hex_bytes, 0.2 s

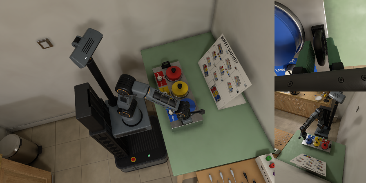R 94 1264 496, 16 99 5, 22 1 -98, 26. Base. Camera 2240, -15 86 49, 98 17 0

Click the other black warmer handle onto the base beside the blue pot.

8237FF7348008008004D7800800800
